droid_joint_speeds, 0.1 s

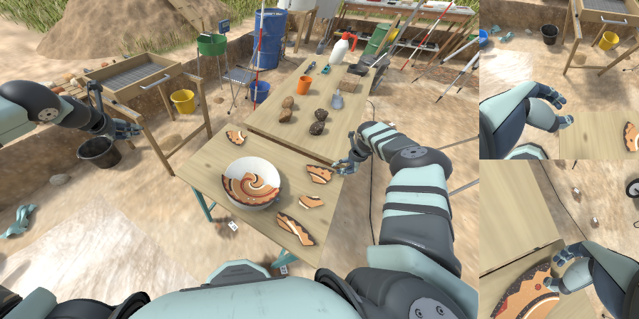R joints 99 47 40 46 60 -32 28, 512 -509 867, 23 53 -82, -32 -76 -57, 32, tips 13 17 104, 20 61 105, 5 62 105, -9 34 55. L joints 143 49 40 98 53 -11 52, 584 299 1120, 47 -63 -61, -26 -77 59, 22, tips 12 -22 104, 20 -56 105, 5 -56 105, -9 -34 55. Torso joints 765. Base. Head -6 52. Camera 130 -8 1492, 61 -6 -79, -10 -99 0

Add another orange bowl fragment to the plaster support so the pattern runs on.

[-0.06, 0.01, 0.03, 0.02, -0.06, 0.04, 0.04, 0.61, 0.000, 0.000, 0.000, 0.000, 0.000, 0.000, 0.000, 0.000, 0.000, 0.000, 0.000, 0.000, 0.00, 0.00, 0.00, 0.00, 0.00, 0.00, 0.00, 0.73, 0.000, 0.000, 0.000, 0.000, 0.000, 0.000, 0.000, 0.000, 0.000, 0.000, 0.000, 0.000, 0.000, 0.000, 0.000, 0.00, 0.00, 0.00]
